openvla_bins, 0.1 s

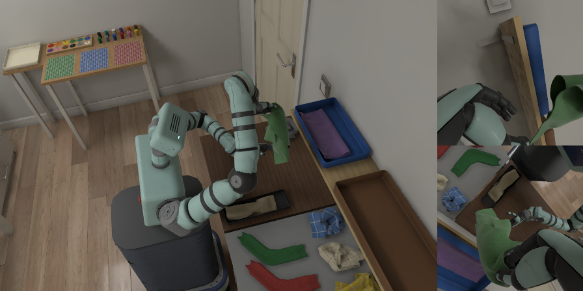R 188 -130 1245, 91 -1 42, -38 44 82, 0, tips 14 32 105, 17 42 105, 4 39 105. L 209 29 1511, 26 30 -92, -96 22 -19, 34, tips 12 -16 104, 18 -62 105, 4 -63 105. Base. Camera 2262, -9 -64 -76

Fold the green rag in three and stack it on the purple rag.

128 128 128 128 128 128 0 128 128 128 128 128 128 128 128 128 130 134 120 120 125 127 108 128 128 128 128 128 128 128 128 128 128 128 128
